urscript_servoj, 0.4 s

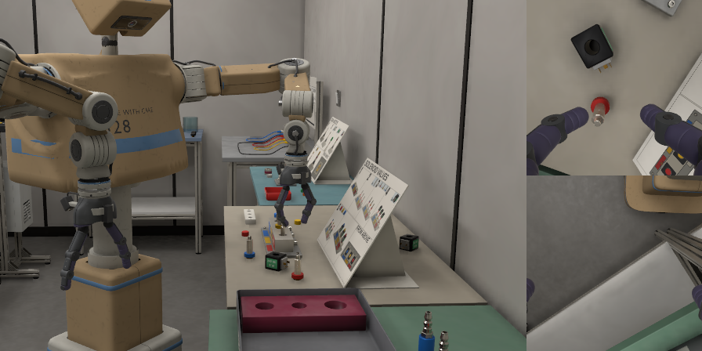R joints 110 47 -124 129 -67 -1 78, 298 -304 1017, 1 0 -100, 0 100 0, 126, tips 0 -74 146, 0 74 147. L joints 99 48 -113 112 -72 -1 40, 349 323 994, 0 0 -100, 39 92 0, 42, tips 0 30 146, 0 -29 146. Torso joints 629. Base. Camera 1217 -1087 1426, -56 81 -19, 82 57 1
servoj([1.9225, 0.8152, -2.1563, 2.2550, -1.1708, -0.0260, 1.3656]) # right
rq_move(0) # right
set_thumb([0.000, -0.074, 0.146]) # right
set_index([0.000, 0.074, 0.147]) # right
servoj([1.7239, 0.8314, -1.9800, 1.9513, -1.2605, -0.0178, 0.6966]) # left
rq_move(170) # left
set_thumb([0.000, 0.030, 0.146]) # left
set_index([0.000, -0.029, 0.146]) # left
set_torso([0.629])
set_base([0.000, 0.000, 0.0000])

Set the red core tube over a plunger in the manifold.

servoj([1.9235, 0.8163, -2.1557, 2.2571, -1.1711, -0.0257, 1.3667]) # right
servoj([1.6208, 0.6505, -1.9431, 1.7446, -1.2217, -0.0285, 0.9308]) # left
set_thumb([0.000, 0.031, 0.146]) # left
set_index([0.000, -0.030, 0.146]) # left
